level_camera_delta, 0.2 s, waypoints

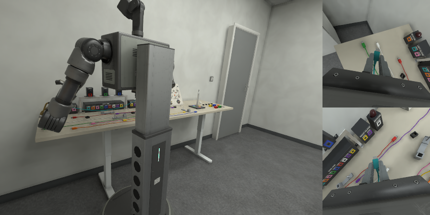R -213 258 1437, -17 75 63, 98 17 6, 16. L -649 258 993, -64 75 16, 4 -17 98, 16. Base. Camera 429, 1 23 97, 100 -6 0

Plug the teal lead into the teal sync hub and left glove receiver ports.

R500514500500500500484 L500514500500500500484 B500500500
